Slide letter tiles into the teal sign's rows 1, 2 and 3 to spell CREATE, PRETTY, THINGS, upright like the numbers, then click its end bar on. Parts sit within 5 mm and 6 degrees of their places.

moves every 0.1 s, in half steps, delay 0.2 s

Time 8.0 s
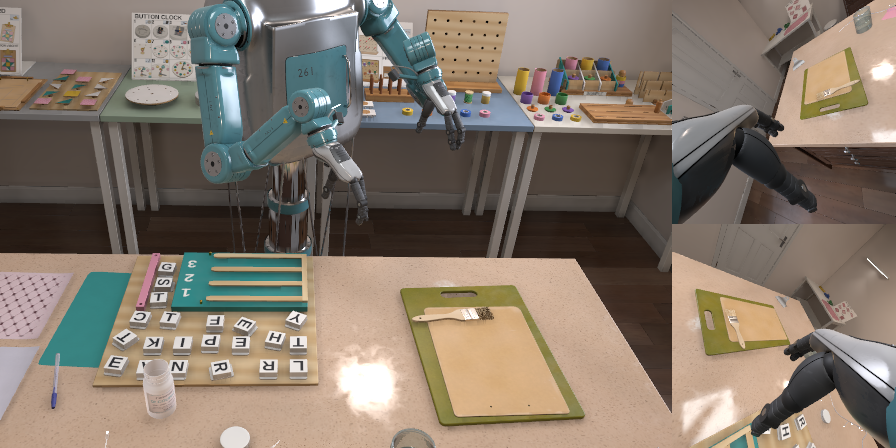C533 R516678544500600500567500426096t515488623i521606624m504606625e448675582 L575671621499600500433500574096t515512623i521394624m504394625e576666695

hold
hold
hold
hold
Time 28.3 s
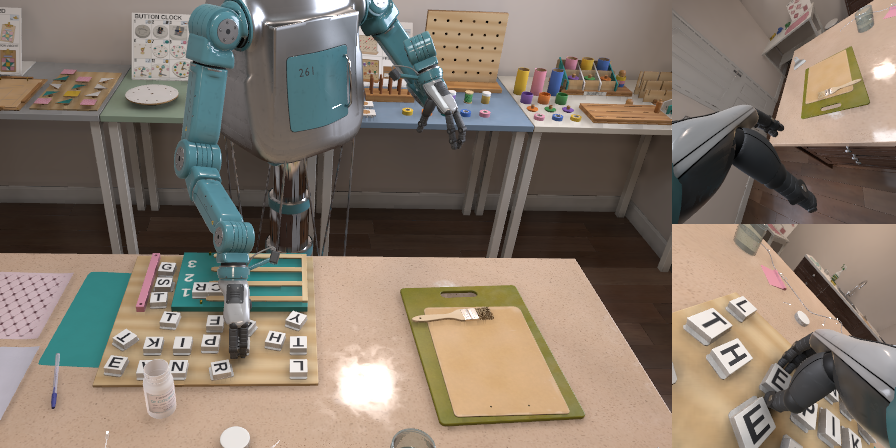C533 R463737499500600500506500400041t515519624i521575625m504575625e429677587 L575671621500600500433500574096t515512623i521394624m504394625e576666695

R498496501t500508499i500496499m500498499
R500484500t501516496i500490497m500495498
R500470500t502521494i499486496m500493498
R495456505t501519495i499488497
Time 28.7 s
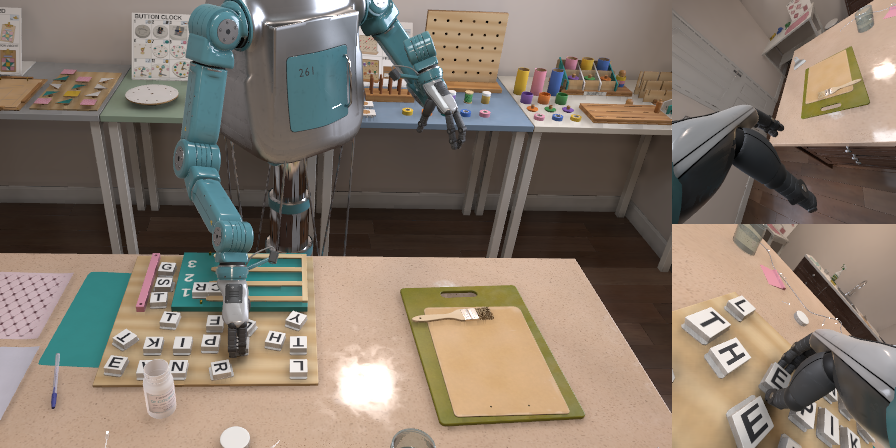C533 R462736499500600500506500400032t515524624i521570625m504572625e428677587 L575671621500600500433500574096t515512623i521394624m504394625e576666695

R486452516m500492498
R464462537t501517496
R442478561t501516496i500489498
R422492581t501515496i500490498m500493498e420496579
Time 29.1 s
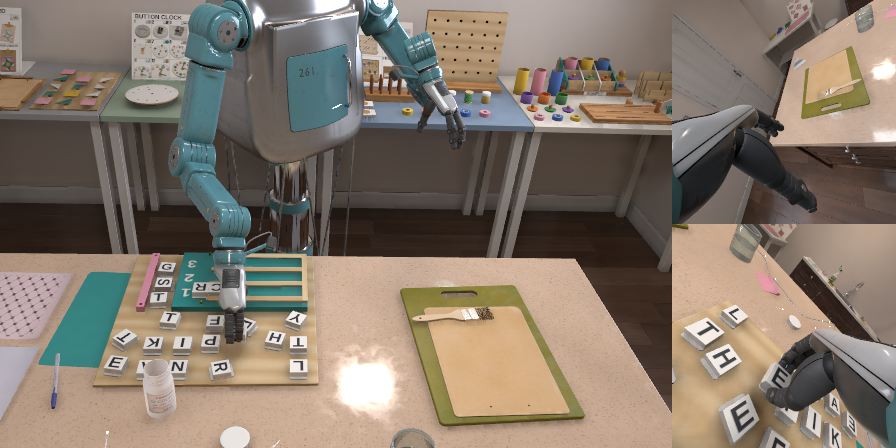C533 R459727503500600500506500400032t515524624i521570625m504572625e423678591 L575671621500600500433500574096t515512623i521394624m504394625e576666695

R413500594t501514497i500491498e415488593
R408502597t501513497m500494498e419478600
R410502597t501512497i500492498e426470603
R418502586t500511497e438464591
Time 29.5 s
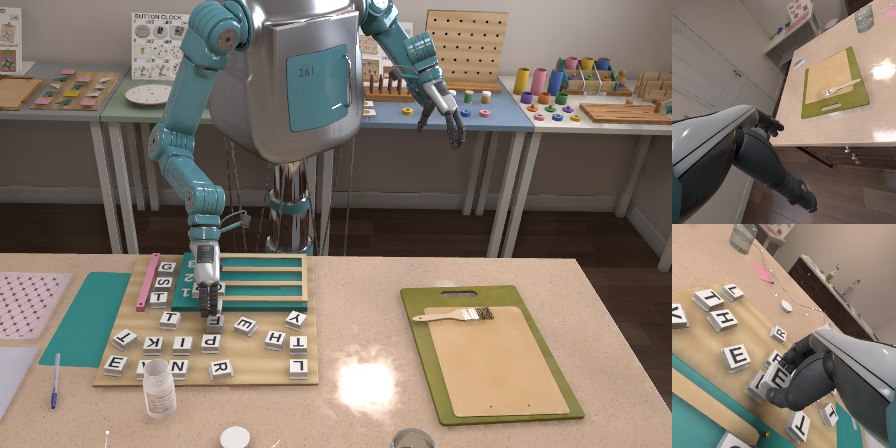C533 R444726519500600500506500400032t515524624i521570625m504572625e410677605 L574671621500600500433500574096t515512623i521394624m504394625e576666695

R430504572t500511498i500493499e452462577
R455508547m500495499
R476510525t501513497i500492498
R492508510
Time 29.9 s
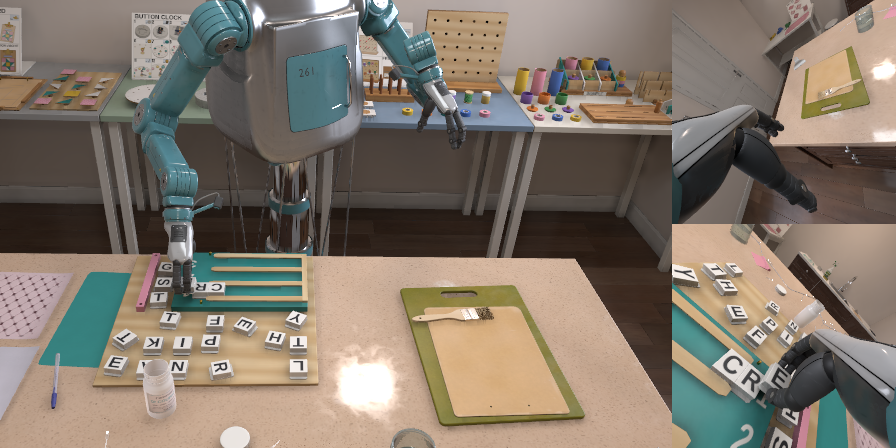C533 R427726536500600500506500400032t515523624i521570625m504571625e395668626 L574670621500600500433500574096t515512623i521394624m504394625e576666695

R499506502t501511497i500493498
Rt500510498i500494499
hold
Rt500512498i500493499
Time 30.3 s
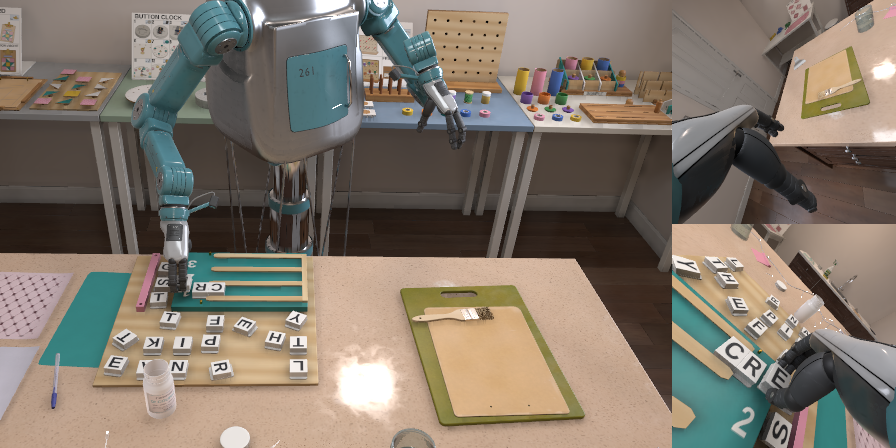C533 R426728538500600500506500400032t515523624i521570625m504571626e395668628 L575671621500600500433500574096t515512623i521394624m504394625e576666695

hold
Rt501511498
R500502500t501510498i500494498
R500510500t500509498
R500518500t500508499i500495499m500496499
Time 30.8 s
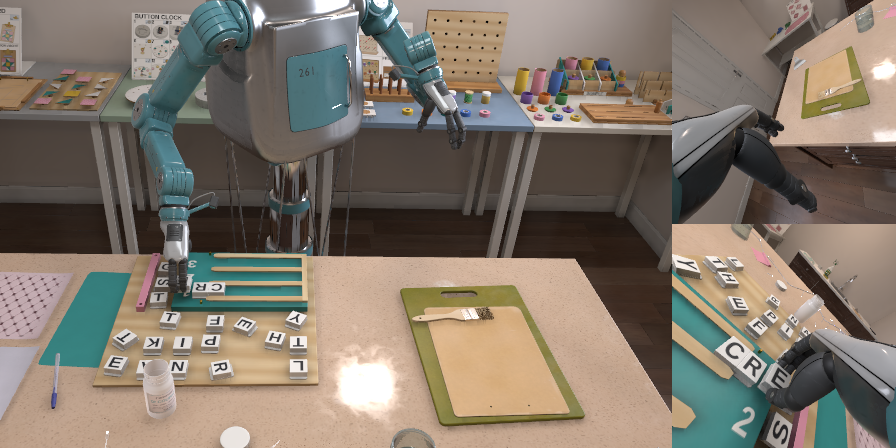C533 R426728538500600500506500400032t515524624i521570626m504571626e395668628 L575671621500600500433500574096t515512623i521394624m504394625e576666695

R500524500
R502520499500498500500t500510498i499494499m500496498
R508512500
R523504500t500509498i500495499
